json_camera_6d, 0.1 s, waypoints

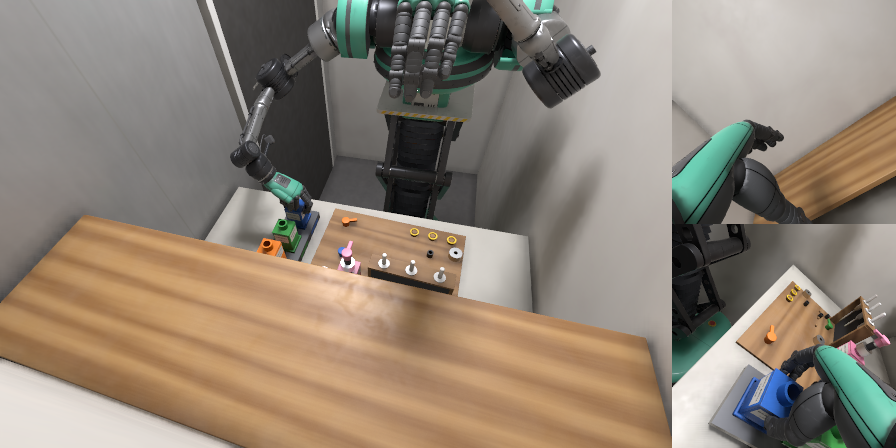R -123 -53 1015, 6 62 78, 95 19 -23, 48, tips 16 15 125, 24 78 125, 6 78 125, -10 42 56, -22 42 51. L 88 -172 420, -7 91 40, 28 -36 89, 96, tips 15 12 123, 21 -106 124, 4 -106 125, -13 -107 122, -28 -104 102. Base. Camera 855, -8 -62 -78
{"right": {"position": [-0.123, -0.053, 1.015], "rotation": [0.293, -0.761, 0.579, 0.954, 0.195, -0.227], "gripper": 0.048, "thumb": [0.016, 0.015, 0.125], "index": [0.024, 0.078, 0.125], "middle": [0.006, 0.078, 0.125], "ring": [-0.010, 0.042, 0.056], "little": [-0.022, 0.042, 0.051]}, "left": {"position": [0.088, -0.172, 0.420], "rotation": [-0.957, -0.176, 0.230, 0.281, -0.363, 0.888], "gripper": 0.096, "thumb": [0.015, 0.012, 0.123], "index": [0.021, -0.106, 0.124], "middle": [0.004, -0.106, 0.125], "ring": [-0.013, -0.107, 0.122], "little": [-0.028, -0.104, 0.102]}, "base": [0.000, 0.000, 0.000]}

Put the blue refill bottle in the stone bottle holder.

{"right": {"position": [-0.122, -0.050, 1.018], "rotation": [0.293, -0.759, 0.581, 0.954, 0.189, -0.234], "gripper": 0.033, "thumb": [0.016, 0.027, 0.122], "index": [0.024, 0.071, 0.125], "middle": [0.006, 0.072, 0.124], "ring": [-0.009, 0.041, 0.057], "little": [-0.022, 0.042, 0.051]}, "left": {"position": [0.088, -0.171, 0.420], "rotation": [-0.956, -0.178, 0.232, 0.283, -0.366, 0.886], "gripper": 0.096, "thumb": [0.015, 0.012, 0.123], "index": [0.021, -0.106, 0.124], "middle": [0.004, -0.106, 0.125], "ring": [-0.013, -0.107, 0.122], "little": [-0.028, -0.104, 0.102]}, "base": [0.000, 0.000, 0.000]}
